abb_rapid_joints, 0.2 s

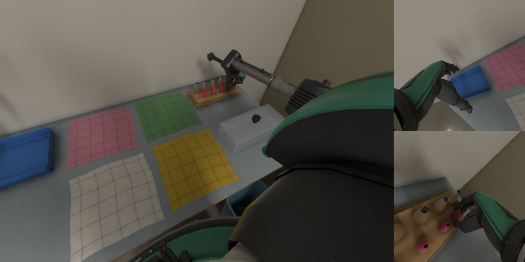R joints 45 56 -41 63 28 -69 78, 538 -599 44, 4 -3 -100, 31 -95 4, 20, tips 14 29 125, 24 67 127, 6 61 125, -10 42 59, -22 41 53. L joints 55 26 -12 104 30 -111 18, 545 241 324, 0 0 -100, -100 0 0, 96, tips 15 12 123, 21 -106 124, 4 -106 125, -13 -107 122, -28 -104 102. Torso joints 307. Base. Head -36 49. Camera 91 -46 536, 49 -38 -78, -58 -81 4
T_ROB_R: MoveAbsJ [44.5,56.3,-41.3,62.5,27.6,-69.5,78.3], vmax, fine, tool0;
T_ROB_R: g_MoveTo 19.6;
T_ROB_R: Set_thumb [14.3,29.1,125.0];
T_ROB_R: Set_index [24.2,66.5,126.5];
T_ROB_R: Set_middle [6.0,60.9,124.8];
T_ROB_R: Set_ring [-9.7,42.1,58.5];
T_ROB_R: Set_little [-22.0,40.8,53.1];
T_ROB_L: MoveAbsJ [54.6,25.5,-12.4,104.1,29.5,-110.9,18.3], vmax, fine, tool0;
T_ROB_L: g_MoveTo 96.0;
T_ROB_L: Set_thumb [15.1,12.0,123.1];
T_ROB_L: Set_index [21.1,-105.7,124.2];
T_ROB_L: Set_middle [4.0,-106.2,125.3];
T_ROB_L: Set_ring [-12.6,-106.9,121.5];
T_ROB_L: Set_little [-28.1,-104.4,102.2];
Set_torso [306.6];
Set_base [0.0,0.0,0.0];
Set_head [-35.6,48.6];

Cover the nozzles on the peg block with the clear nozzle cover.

T_ROB_R: g_MoveTo 30.5;
T_ROB_R: Set_thumb [15.3,23.8,124.1];
T_ROB_R: Set_index [24.2,70.4,125.6];
T_ROB_R: Set_middle [6.1,68.3,124.8];
T_ROB_R: Set_ring [-9.7,42.1,60.4];
T_ROB_R: Set_little [-21.5,39.7,55.8];
Set_base [0.1,-0.1,0.0];
